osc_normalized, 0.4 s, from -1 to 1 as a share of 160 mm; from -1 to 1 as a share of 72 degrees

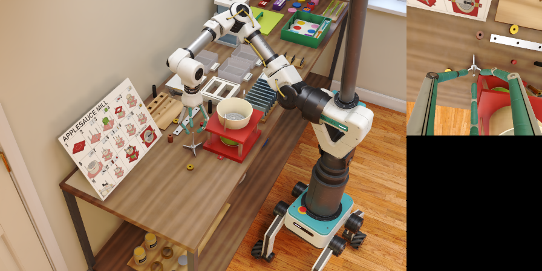R 417 -468 902, 0 0 -100, -99 12 0, 35, tips 0 -24 199, 20 12 199, -21 12 199. Base. Camera 1379 442 2119, -54 -48 -69, -67 75 0

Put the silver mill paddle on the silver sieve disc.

[0.002, 0.007, -0.140, 0.001, 0.001, 0.007, 0.60, 0.000, 0.000, 0.000, 0.000, 0.000, 0.000, 0.000, 0.000, 0.000, 0.000, 0.000, 0.000]
